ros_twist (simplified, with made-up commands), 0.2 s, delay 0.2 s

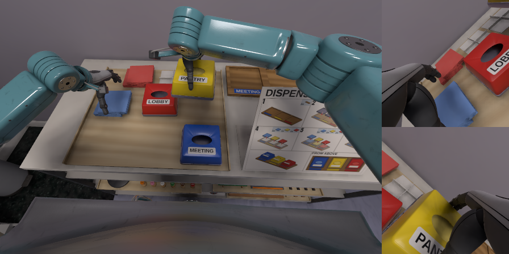R 557 11 198, 2 -9 -100, 99 -10 3, 96, tips 14 -23 117, 21 115 119, 4 115 120. L 496 300 132, 0 0 -100, -100 -1 0, 96, tips 15 28 113, 21 -121 114, 4 -122 115. Base. Camera 122 3 565, 51 2 -86, 4 -100 0

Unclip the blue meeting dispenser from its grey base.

right_twist: {linear: {x: 0.092, y: -0.209, z: 0.032}, angular: {x: 0.00, y: -0.03, z: -0.16}}
right_gripper: {position: 0.096}
right_thumb: {thumb_x: 0.000, thumb_y: 0.000, thumb_z: 0.000}
right_index: {index_x: 0.000, index_y: 0.000, index_z: 0.000}
right_middle: {middle_x: 0.007, middle_y: 0.002, middle_z: -0.001}
left_twist: {linear: {x: 0.000, y: 0.000, z: 0.000}, angular: {x: 0.00, y: 0.00, z: 0.00}}
left_gripper: {position: 0.096}
left_thumb: {thumb_x: 0.000, thumb_y: 0.000, thumb_z: 0.000}
left_index: {index_x: 0.000, index_y: 0.000, index_z: 0.000}
left_middle: {middle_x: 0.000, middle_y: 0.000, middle_z: 0.000}
cmd_vel: {linear: {x: 0.000, y: 0.000}, angular: {z: 0.00}}
